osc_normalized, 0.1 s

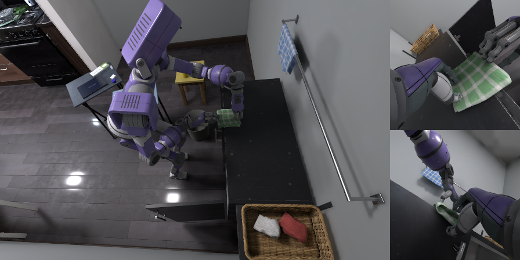R 400 11 795, 93 0 -35, 36 0 93, 50, tips 15 14 124, 21 79 125, 4 79 125, -12 80 122. L 525 21 817, 6 0 -100, 0 100 0, 30, tips 15 -24 124, 21 -69 126, 4 -69 125, -13 -70 122. Base. Camera 439 -645 1750, -15 52 -84, 99 4 -15

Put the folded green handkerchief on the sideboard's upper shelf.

[0.000, 0.000, 0.000, 0.000, 0.000, 0.000, -0.04, 0.000, 0.000, 0.000, 0.000, 0.000, 0.000, 0.000, 0.000, 0.000, 0.000, 0.000, 0.000, 0.000, 0.000, 0.000, 0.000, 0.000, 0.000, 0.37, 0.000, 0.000, 0.000, 0.000, 0.000, 0.000, 0.000, 0.000, 0.000, 0.000, 0.000, 0.000, 0.000, 0.000, 0.000]
